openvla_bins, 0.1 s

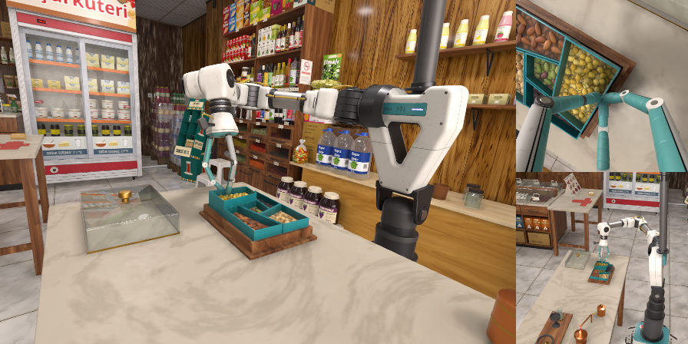R -85 48 706, 7 100 4, -55 0 84, 0, tips 0 -7 199, 5 5 199, -4 5 199. Base. Camera 277, 6 -97 -23

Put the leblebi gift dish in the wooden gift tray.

128 131 129 128 128 128 21 128 128 128 128 128 128 128 128 128 128 128 128
